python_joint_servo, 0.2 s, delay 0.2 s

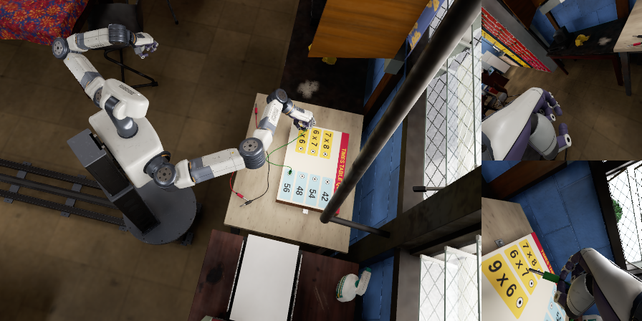R joints 101 27 -114 65 -132 90 -109, 719 -364 172, -11 -55 -83, 77 -57 28, 0, tips 18 37 106, 19 53 107, 7 45 63, -10 43 56, -22 42 51. L joints 107 94 -65 139 93 -95 49, 349 350 292, 0 0 -100, -99 -10 0, 7, tips 17 -31 106, 18 -63 108, 6 -43 74, -10 -41 66, -22 -39 60. Torso joints 623. Base. Camera -61 -777 1682, 27 29 -92, 78 -63 3
right.servo_j([1.767, 0.472, -1.995, 1.126, -2.299, 1.572, -1.905])
right.gripper.move(0.000)
right.move_thumb(0.018, 0.037, 0.106)
right.move_index(0.019, 0.053, 0.107)
right.move_middle(0.007, 0.045, 0.063)
right.move_ring(-0.010, 0.043, 0.056)
right.move_little(-0.022, 0.042, 0.051)
left.servo_j([1.866, 1.646, -1.126, 2.420, 1.617, -1.659, 0.863])
left.gripper.move(0.007)
left.move_thumb(0.017, -0.031, 0.106)
left.move_index(0.018, -0.063, 0.108)
left.move_middle(0.006, -0.043, 0.074)
left.move_ring(-0.010, -0.041, 0.066)
left.move_little(-0.022, -0.039, 0.060)
torso.move(0.623)
base.move(0.000, 0.000, 0.000)

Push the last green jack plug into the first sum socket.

right.servo_j([1.752, 0.491, -2.093, 0.983, -2.362, 1.358, -2.237])
right.move_thumb(0.019, 0.044, 0.102)
right.move_index(0.020, 0.046, 0.104)
left.move_index(0.017, -0.063, 0.108)
left.move_middle(0.006, -0.044, 0.074)
left.move_little(-0.021, -0.039, 0.060)
